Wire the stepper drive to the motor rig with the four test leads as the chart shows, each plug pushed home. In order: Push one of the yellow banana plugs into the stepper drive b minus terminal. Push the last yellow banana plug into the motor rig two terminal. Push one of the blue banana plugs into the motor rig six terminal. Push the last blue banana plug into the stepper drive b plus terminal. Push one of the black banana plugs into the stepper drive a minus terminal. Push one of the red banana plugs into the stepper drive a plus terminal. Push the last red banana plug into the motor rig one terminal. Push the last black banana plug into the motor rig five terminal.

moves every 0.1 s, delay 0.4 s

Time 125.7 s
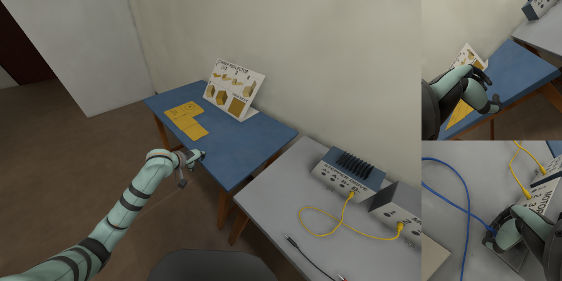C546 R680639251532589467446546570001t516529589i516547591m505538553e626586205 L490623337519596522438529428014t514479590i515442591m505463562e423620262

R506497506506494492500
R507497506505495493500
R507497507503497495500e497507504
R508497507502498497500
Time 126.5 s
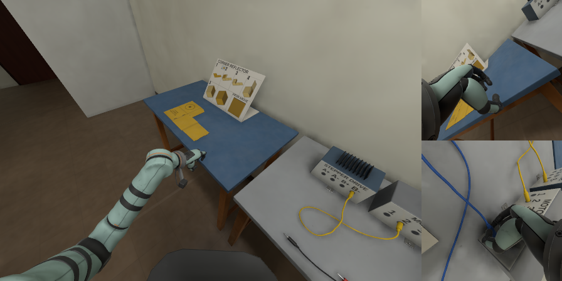C546 R684639255552584484444547569000t518530589i515547592m505538552e622592202 L490622337519596523438530428014t514479590i515442591m505463562e424620263

hold
hold
R503497503
R500497501
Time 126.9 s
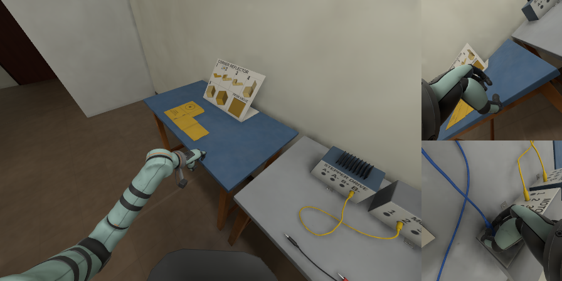C546 R686639256553584486444547568000t519531588i515548592m505538552e623592203 L490622338519595523438530428014t514479590i515442591m505463562e424620263

R498498499
R497498499t499515491i504483488
R498497499t500505498i501493497
Rt501500500i500500501
Rt501499500i500501500
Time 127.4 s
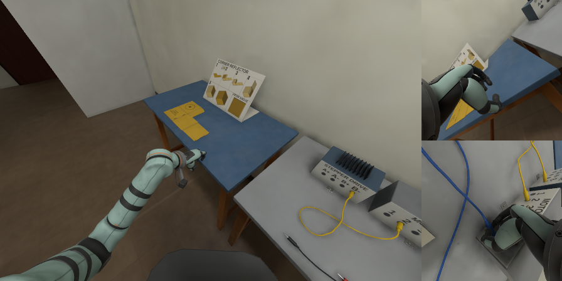C546 R685639255553584486444547568000t519531589i515548592m505538552e622592202 L490622337519596523438530428014t514479590i515442591m505463562e424620263

Rt501499499i500501499
Rt500498499i500501498
Rt500495501i500505499m500500502
Rt497495501i499506499m500499505
